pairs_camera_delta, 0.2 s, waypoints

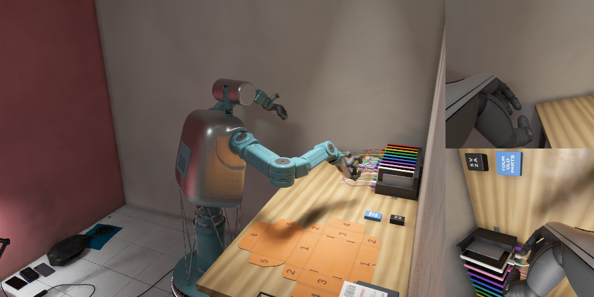R 612 79 1594, 92 -17 35, 4 94 34, 16, tips 17 25 107, 17 69 108, 6 43 74. L 364 -167 2054, 62 78 7, -33 34 -88, 6, tips 18 -32 107, 18 -62 108, 6 -43 74. Base. Camera 804, -5 -94 -34

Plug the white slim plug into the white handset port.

R: position x=-26 y=-23 z=-51 rotation rx=+0.0 ry=-0.1 rz=-0.1 grip=-1 thumb thumb_x=+0 thumb_y=+0 thumb_z=+1 index index_x=+0 index_y=+0 index_z=+0 middle middle_x=+0 middle_y=+1 middle_z=+0 | L: position x=-1 y=+0 z=+0 rotation rx=+0.0 ry=+0.0 rz=+0.0 grip=+1 thumb thumb_x=+0 thumb_y=+0 thumb_z=+0 index index_x=+0 index_y=+0 index_z=+0 middle middle_x=+0 middle_y=+0 middle_z=+1 | base forward=+0 left=+0 turn_left=+0.0
